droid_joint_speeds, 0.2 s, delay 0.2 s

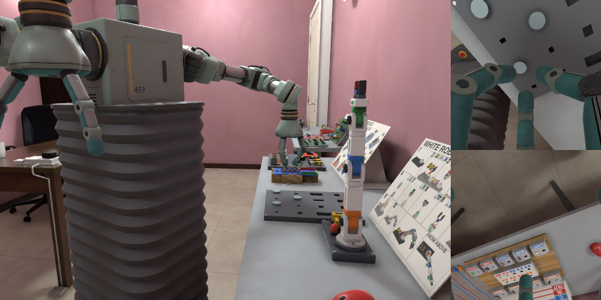R joints 101 80 -85 129 -123 126 126, 329 -380 349, 0 0 -100, 49 87 0, 142, tips 0 -82 147, 71 41 147, -71 41 147. L joints 55 80 -72 123 104 -95 -83, 338 408 167, 0 1 -100, 90 43 0, 24, tips 0 20 146, 17 -10 147, -17 -10 146. Torso joints 424. Base. Camera 763 -602 413, -56 81 -18, 82 57 -2

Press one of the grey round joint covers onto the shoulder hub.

[0.00, 0.00, 0.00, 0.00, 0.00, 0.00, 0.00, 0.00, 0.000, 0.000, 0.000, 0.000, 0.000, 0.000, 0.000, 0.000, 0.000, -0.44, 0.19, -0.24, -0.25, -0.50, 0.90, -0.57, 0.83, 0.000, 0.000, 0.000, 0.000, 0.000, 0.000, 0.000, 0.000, 0.000, 0.000, 0.000, 0.000, 0.00]
